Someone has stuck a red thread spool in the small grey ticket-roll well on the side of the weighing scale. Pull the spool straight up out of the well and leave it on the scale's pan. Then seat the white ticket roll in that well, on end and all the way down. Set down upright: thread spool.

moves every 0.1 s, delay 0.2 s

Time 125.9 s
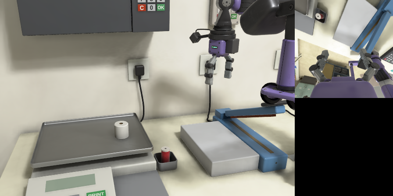C519 R549556428500600500572500569082

hold
R497503500500498502500
R493508499500495504495
R489514498501492506500
R485519498501490509494
R483520498501488511500
R484520498502487512496
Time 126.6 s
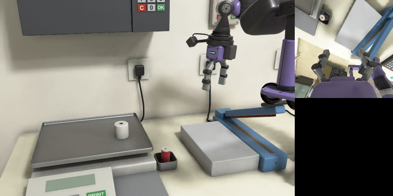C519 R545561427493600501566504575075

R485520497503487512500
R486519497503487511497
R487517497503487511500
R489517496503488512496
R491516496504488512500
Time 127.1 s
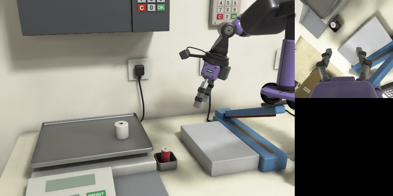C519 R536572426472596501543512589066

R492515496505488511497
R492515496505488511500
R492515496505488512496
R492516495505489512500
R491517495506489512500
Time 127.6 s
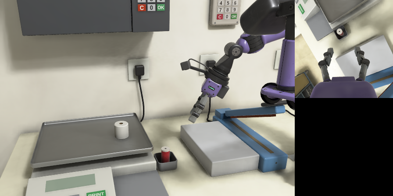C519 R531581424452587500519510598057

R487521495506490511497
R482527495506491510500
R482527497504494507500
R485522498501497503500
R490513499500499501500
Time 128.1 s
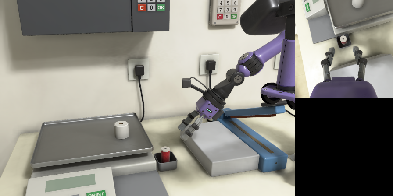C519 R523594421434575499498500600052

R496505500
hold
hold
R495505500
R490511500
R488514499
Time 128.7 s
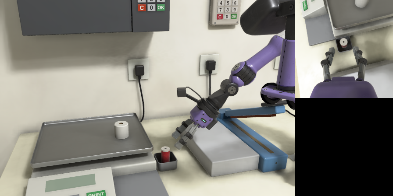C519 R520598421434575498497500600052

R488514499500500500485
R489513499
R491510500
R496505500
R499501500
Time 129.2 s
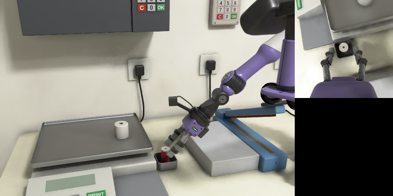C519 R514605421434575498497500600052

hold
R500500500500500500484
hold
hold
R500500500500500500493
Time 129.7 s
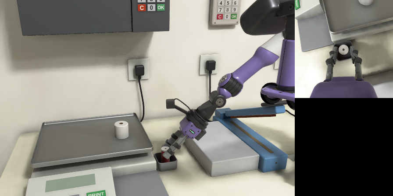C519 R513606421434575498497500600025

hold
hold
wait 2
R500489500
R500476500
R498463500
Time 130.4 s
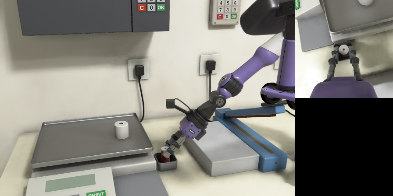C519 R513606421434575498497500600024

R494455500
R480460498
R466470497
R456484497
R452494497
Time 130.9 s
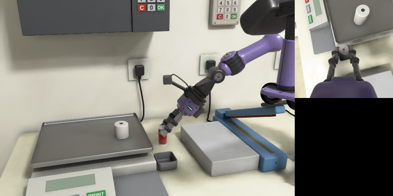C519 R507585421434575498497500600024

R456499497
R462501497
R467503497
R477509498500501501500
R486515499
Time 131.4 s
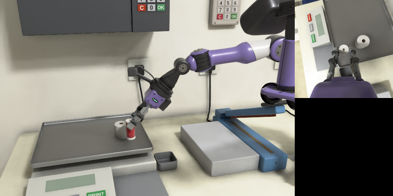C519 R486583419435576498497500600024

R493511500
hold
hold
R500504500
R500507500
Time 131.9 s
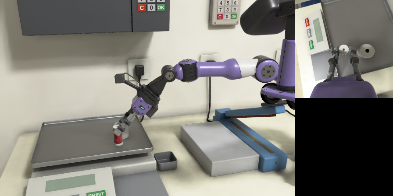C519 R479587419434575499498500600024

R500508500
R500507500
R500504500
hold
hold
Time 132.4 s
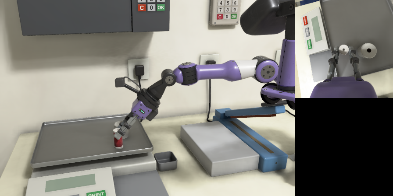C519 R478590419434575499498500600024

R500501500500500500526
hold
hold
hold
hold
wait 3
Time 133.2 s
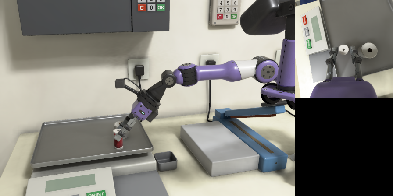C519 R479590419434575499498500600051

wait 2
R506491501
R513481503500500500504
R518477510500502500500
R520479520500504500515
R516488533500506500500
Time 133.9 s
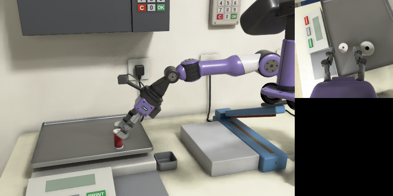C519 R481586419434575499498500600050

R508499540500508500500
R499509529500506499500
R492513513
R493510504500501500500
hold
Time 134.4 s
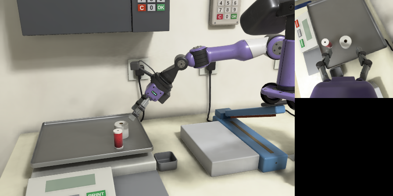C519 R487582435434575505508500600065

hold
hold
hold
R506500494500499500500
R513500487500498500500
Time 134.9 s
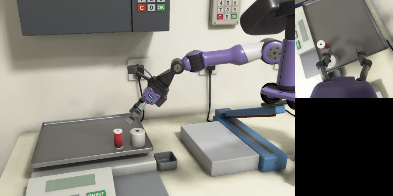C519 R486585436434575506509500600065

R520499481500496500500
R524499478500495500500
R521500481500496500500
R514500486500497499500
R507500493
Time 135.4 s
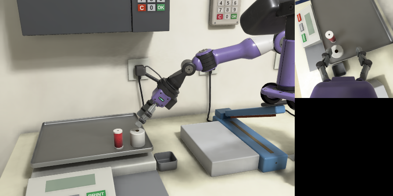C519 R495584427433574502503500600065

hold
R500500500
R500500500
R499501500
R494507498
R489513497500499500489
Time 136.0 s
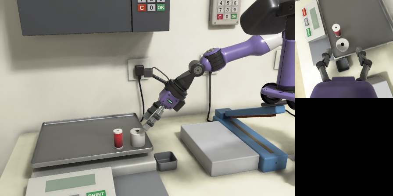C519 R497585424434575501501500600065

R488515497
R489513499
R494507499
hold
R500500500
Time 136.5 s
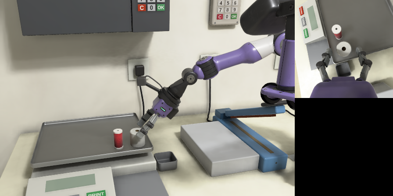C519 R492591423434575500500500600064

R500500500500500500484
hold
hold
R500500500500500500492
hold
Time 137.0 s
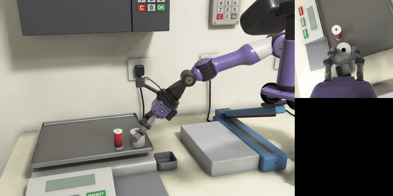C519 R492591423434575500500500600043

hold
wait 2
R504489500
R511479499
R529483497500499500500
R544495496500498500500
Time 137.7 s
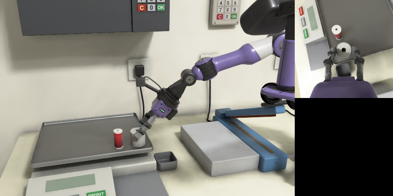C519 R493588423434575500500500600042

R543513496500497500500
R532527497
R517530498
R506526499
R501516500
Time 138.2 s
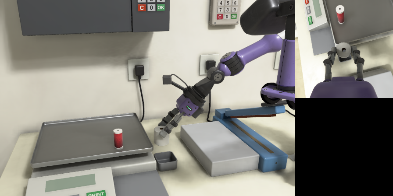C519 R511591421433574498497500600042

hold
hold
hold
hold
R500508499
R500515499
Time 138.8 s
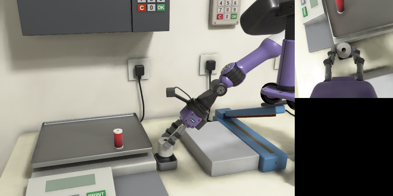C519 R513598421434575498497500600042

R500518500
R500517500
R501513500
R501509500
R500505500
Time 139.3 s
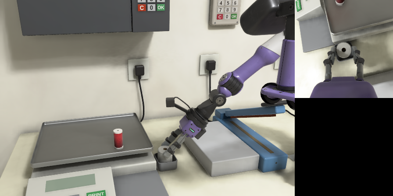C519 R512606421434575498497500600042

hold
hold
R500500500500500500500
hold
hold
hold
R500500500500500500519
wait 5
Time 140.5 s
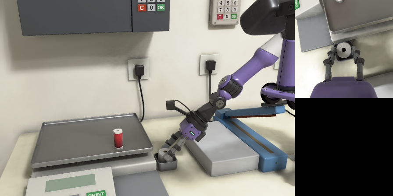C519 R513607421433574498497500600048

R501496500
R503486500
R504474500
R506463500
R507460500
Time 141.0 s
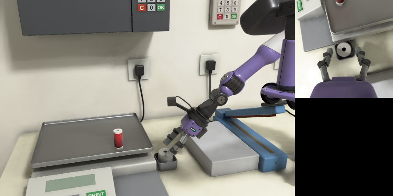C519 R513603421433574498497500600062

R506468500
R504479501
R501490500
hold
R500500500
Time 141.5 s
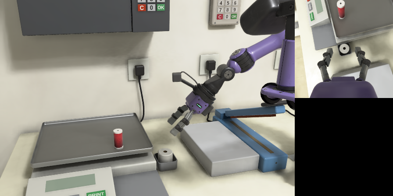C519 R516586421433575498497500600062

hold
hold
hold
hold
hold
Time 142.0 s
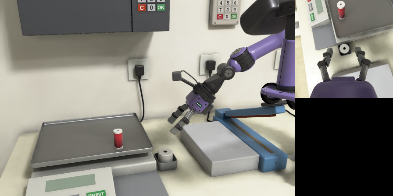C519 R516586421433574498497500600062

hold
hold
hold
hold
hold
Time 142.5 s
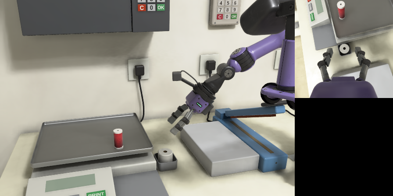C519 R516586421433574498497500600062

done
